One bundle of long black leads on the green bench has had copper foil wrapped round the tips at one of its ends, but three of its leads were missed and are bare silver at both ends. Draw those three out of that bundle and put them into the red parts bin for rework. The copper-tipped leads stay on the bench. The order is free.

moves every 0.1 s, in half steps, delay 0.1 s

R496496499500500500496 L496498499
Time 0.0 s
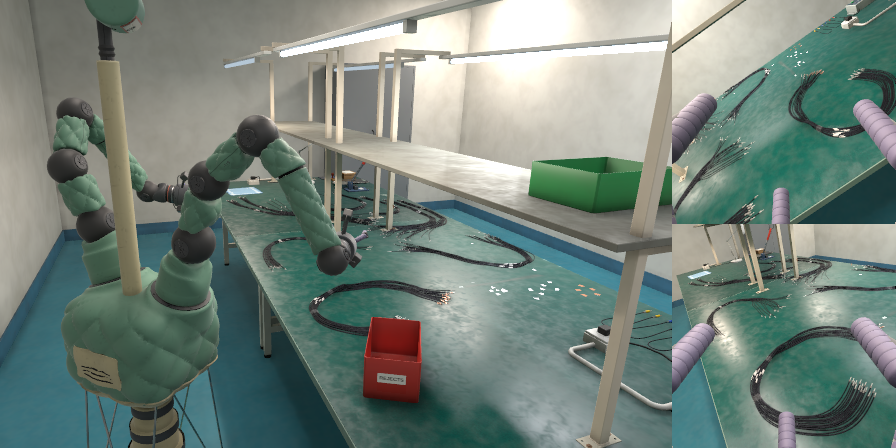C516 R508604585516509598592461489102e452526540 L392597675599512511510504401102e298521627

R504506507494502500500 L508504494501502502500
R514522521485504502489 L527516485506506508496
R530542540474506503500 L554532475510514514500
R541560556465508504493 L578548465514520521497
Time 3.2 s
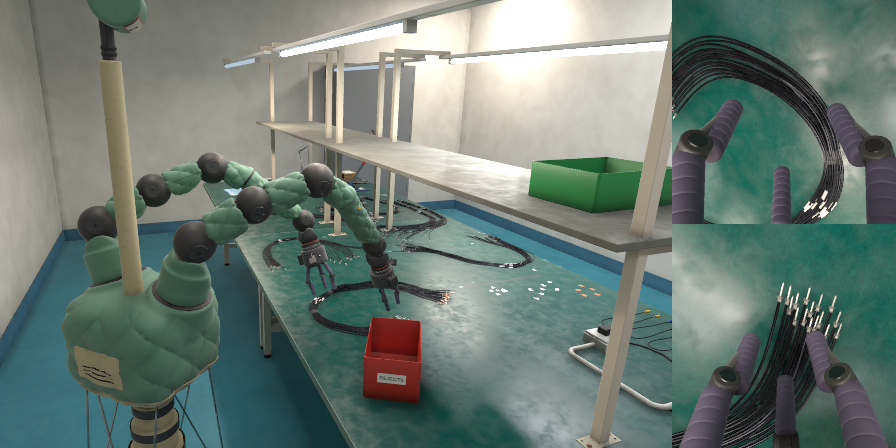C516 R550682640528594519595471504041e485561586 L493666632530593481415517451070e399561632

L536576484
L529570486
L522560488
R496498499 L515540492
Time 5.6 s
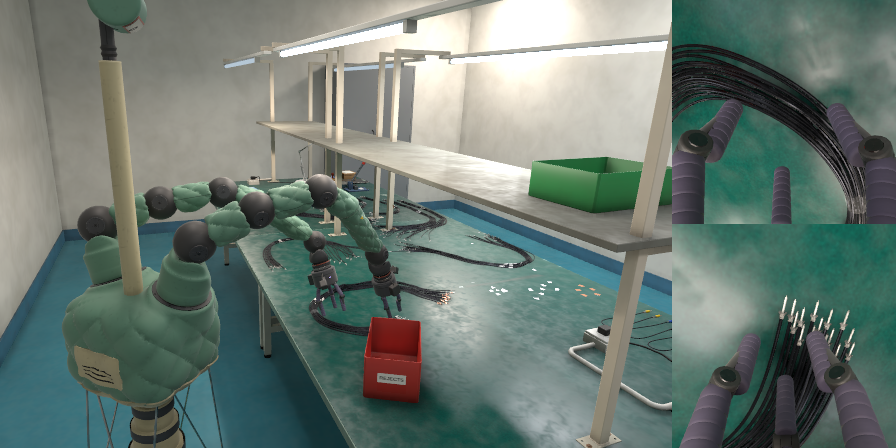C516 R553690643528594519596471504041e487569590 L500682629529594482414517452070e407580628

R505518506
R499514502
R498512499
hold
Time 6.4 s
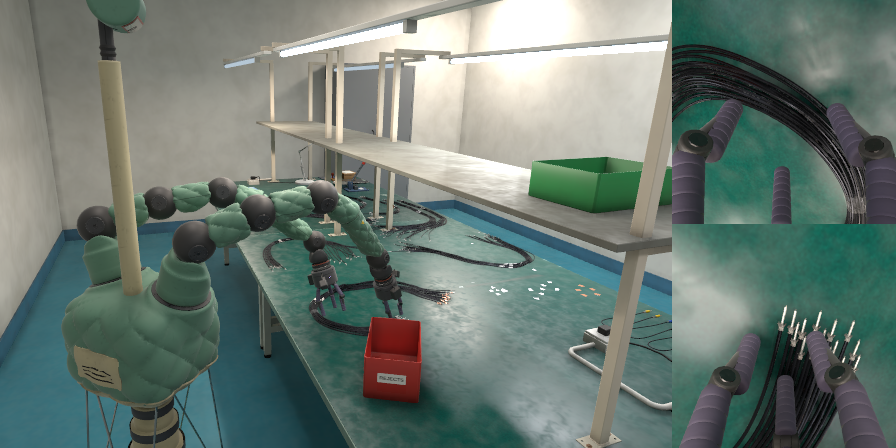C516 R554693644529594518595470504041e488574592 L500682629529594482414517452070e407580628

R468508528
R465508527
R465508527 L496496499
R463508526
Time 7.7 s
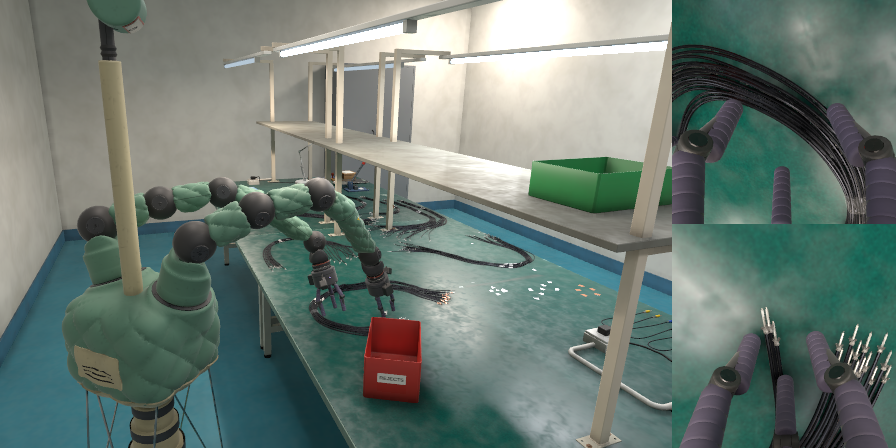C516 R547693651529594518595470505041e486573596 L500682629529594482414517452070e407580628

R495488484489468509500 L496496499
R491496483484462510500
R491500483482458511500
R490502484482456511500
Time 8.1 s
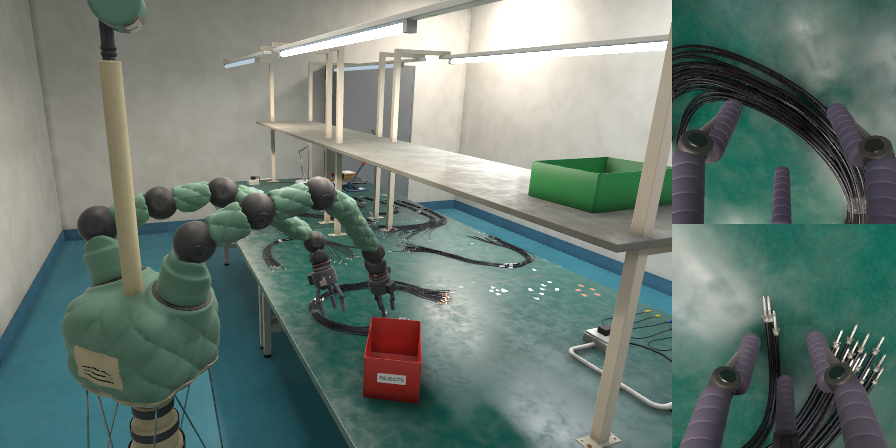C516 R547692649522596517595475520041e486572595 L500682629529594482414517452070e407580628

R491502483482456511500
R491502483482456511497
R491502483482458511500
R492502485484464510500
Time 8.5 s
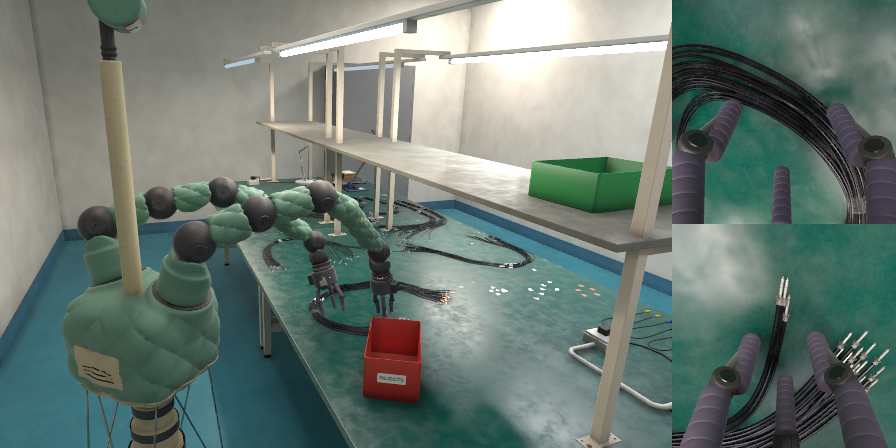C516 R546693646513599511588483544041e487575595 L500682629529594482414517452070e407580628

R493508488489474507500
R496512493
R497518495
R496518499498498499500 L499496498
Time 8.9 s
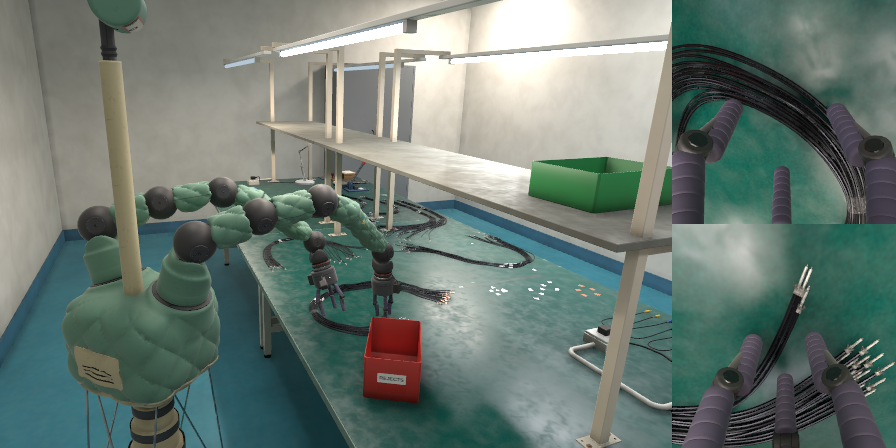C516 R545694644507600506580491559038e488578596 L500682629529594482414517452070e407580628

R498512499
hold
hold
R496506499500500500462
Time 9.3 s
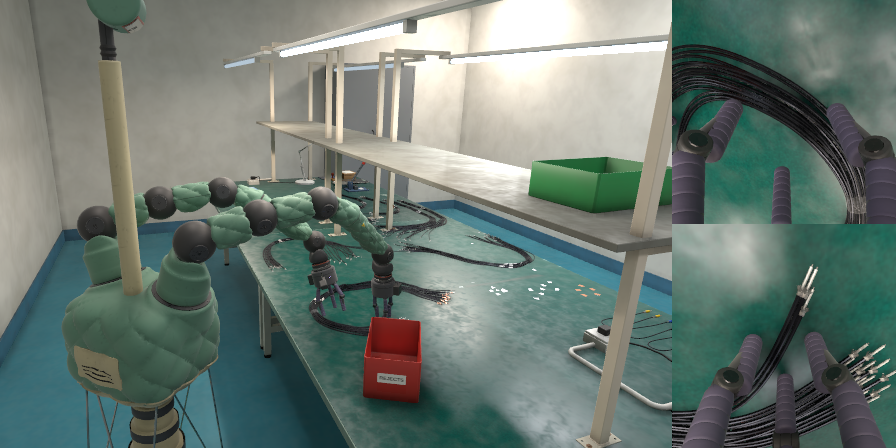C516 R545696644507600505580491560038e488580597 L500682629529594482414517452070e407580628

hold
hold
hold
hold
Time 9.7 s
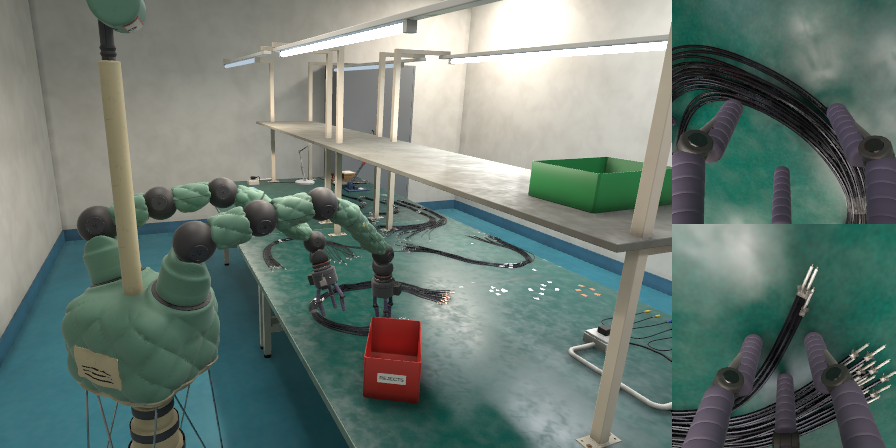C516 R545696644506600505580492560034e488581597 L500682629529594482414517452070e407581628

hold
hold
hold
R498500501
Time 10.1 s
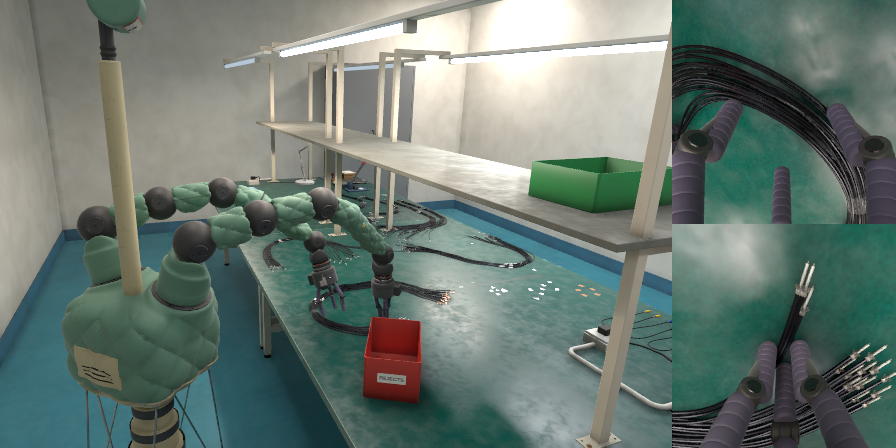C516 R545696644507600505580492560013e488581597 L500682629529594482414517452070e407581628

R498486501
R498468501
R498448501503500497500
R497426503504500495500
R495406503507500490500
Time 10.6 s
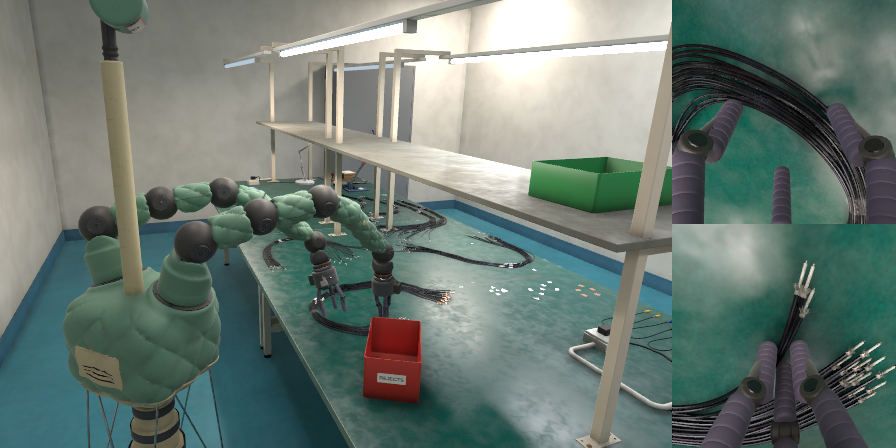C516 R546692645507600506580491560012e488578597 L501683629529594482414517452070e407580628

R493404504510500488500 L496496499
R495390509513500483500
R495382511514500481500
R495376511515500479500 L496496499
